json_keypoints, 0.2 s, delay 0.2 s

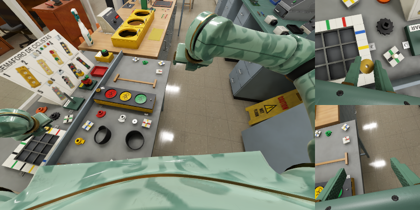R 474 -150 314, 63 -12 -77, -22 -97 -4, 90. L 318 532 98, 26 40 -88, 77 -63 -5, 26. Base. Camera 107 -4 590, 53 -3 -85, -6 -100 0
{"right": {"points": [399.1, -136.6, 406.8, 486.6, -96.6, 316.2, 462.0, -204.2, 312.3]}, "left": {"points": [286.3, 484.1, 203.7, 335.9, 517.3, 97.1, 300.1, 546.5, 99.5]}, "base": [0.0, 0.0, 0.000]}

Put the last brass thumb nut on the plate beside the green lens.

{"left": {"points": [303.7, 397.8, 216.1, 350.4, 420.4, 107.5, 338.4, 437.2, 107.8]}, "base": [0.0, 0.2, 0.000]}
